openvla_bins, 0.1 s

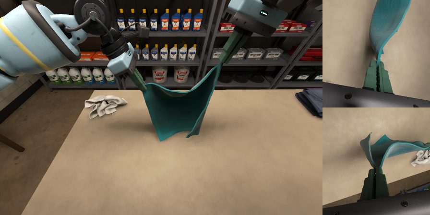R 173 -136 341, -29 67 69, -96 -14 -26, 3. L -62 -71 415, 43 63 65, 0 72 -70, 3. Base. Head 0 46. Camera 1339, 0 -70 -72

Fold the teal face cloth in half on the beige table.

136 131 129 130 122 126 12 133 126 122 128 123 133 7 128 128 128 128 128
